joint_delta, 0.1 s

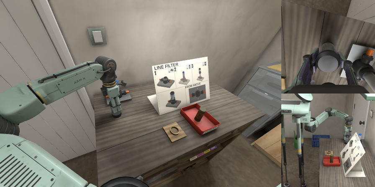R joints -52 109 83 109 -111 -91 -160, 680 -41 80, 0 0 -100, 98 22 0, 55. Torso joints 618. Base. Head -21 39. Camera 236 -31 509, 73 -28 -63, -36 -93 0

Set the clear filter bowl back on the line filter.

R500507505500495505502490 B500500500 E501500
